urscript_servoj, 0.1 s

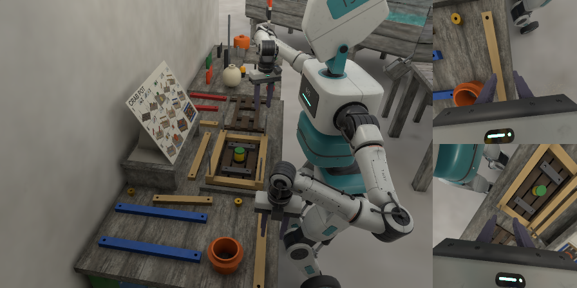R joints 113 51 -83 135 -63 97 -18, 279 -175 227, 0 0 -100, 97 25 0, 46. L joints 2 70 10 117 81 -107 -78, 342 420 93, 0 -7 -100, -97 23 -1, 46. Torso joints 314. Base. Camera 548 1055 900, -4 -81 -58, -100 5 -1
servoj([1.9704, 0.8921, -1.4550, 2.3572, -1.0912, 1.6860, -0.3104]) # right
rq_move(163) # right
servoj([0.0305, 1.2278, 0.1724, 2.0424, 1.4141, -1.8727, -1.3700]) # left
rq_move(163) # left
set_torso([0.314])
set_base([0.000, 0.000, 0.0000])

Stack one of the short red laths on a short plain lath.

servoj([0.1550, 1.2351, 0.0252, 2.0179, 1.3912, -1.8544, -1.3527]) # left
set_base([0.000, 0.000, -0.0004])
